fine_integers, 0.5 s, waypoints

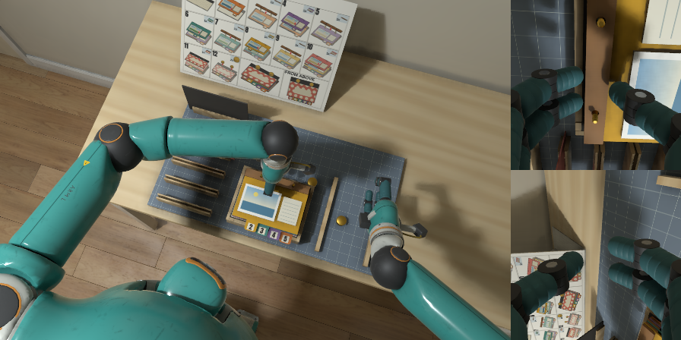R 466 -298 966, 76 11 -64, -63 -10 -77, 19, tips 0 -18 146, 12 17 147, -12 17 146. L 443 -73 901, 0 0 -100, -100 -1 0, 19, tips 0 19 146, 12 -18 147, -12 -18 147. Base. Camera 165 -121 1839, 29 10 -95, 31 -95 0
46594,-29776,96576,-18096,15506,-7358,1867,0,-1845,14557,1152,1736,14681,-1152,1727,14643,44329,-7268,90069,22312,-22116,24,1945,0,1886,14550,1151,-1771,14670,-1152,-1767,14685,0,0,0

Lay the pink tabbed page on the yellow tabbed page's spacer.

46571,-29748,96602,-18092,15505,-7356,1876,0,-1871,14504,1151,1756,14619,-1151,1742,14639,44938,-3118,95641,21795,-21789,2632,1982,0,1961,14509,1151,-1785,14665,-1152,-1781,14680,-2,-18,1
